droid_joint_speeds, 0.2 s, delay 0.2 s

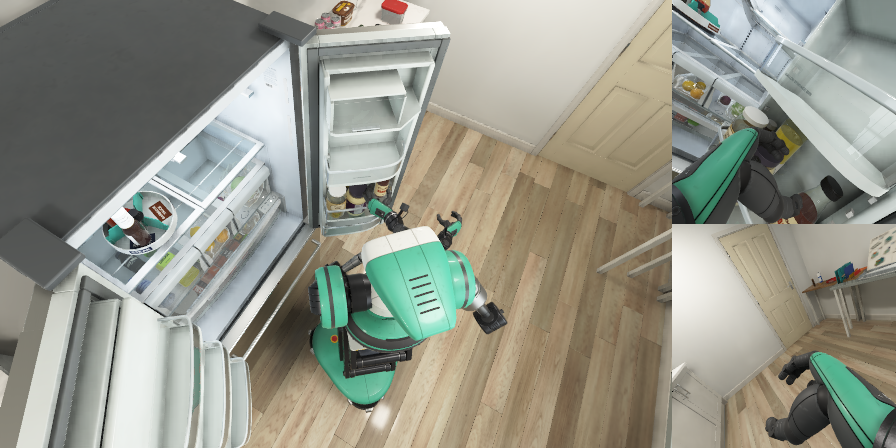R joints -33 36 5 130 -33 -62 150, 409 -410 230, 91 0 -42, 0 -100 0, 54, tips 15 12 124, 24 81 125, 7 82 125, -10 40 66, -21 39 60. L joints 31 -7 -61 112 -57 -103 132, 450 -66 441, 92 -30 -24, -32 -95 -3, 57, tips 15 -11 124, 24 -82 125, 7 -83 125, -10 -40 66, -21 -39 60. Torso joints 398. Base. Camera -319 283 1615, 47 -11 -87, -16 -99 4

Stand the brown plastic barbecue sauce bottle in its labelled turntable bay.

[0.01, 0.00, 0.00, -0.02, 0.00, 0.01, 0.00, 0.43, 0.000, 0.000, 0.000, 0.000, 0.000, 0.000, 0.000, 0.000, 0.000, 0.000, 0.000, 0.000, 0.000, 0.000, 0.000, 0.14, 0.01, -0.04, -0.07, 0.16, -0.09, 0.08, 0.41, 0.000, 0.000, 0.000, 0.000, 0.000, 0.000, 0.000, 0.000, 0.000, 0.000, 0.000, 0.000, 0.000, 0.000, 0.000, 0.002, 0.000, 0.000, 0.00]
